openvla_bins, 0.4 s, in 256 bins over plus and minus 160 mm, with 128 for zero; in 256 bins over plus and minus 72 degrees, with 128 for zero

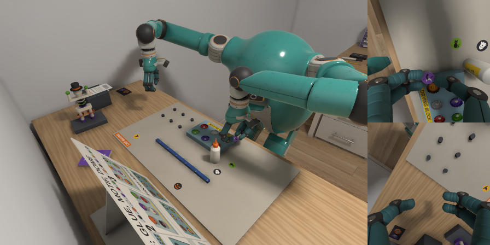R -135 -156 969, 5 80 60, -17 60 -79, 48, tips 0 -33 129, 12 32 130, -12 32 130. L 183 60 767, 5 81 59, -88 31 -35, 17, tips 0 17 129, 12 -17 130, -12 -17 130. Base. Camera 557, -5 -81 -59

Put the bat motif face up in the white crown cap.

128 128 128 128 128 128 97 128 128 128 128 128 128 128 128 128 85 103 166 124 77 91 30 128 128 128 128 128 128 128 128 128 128 128 128
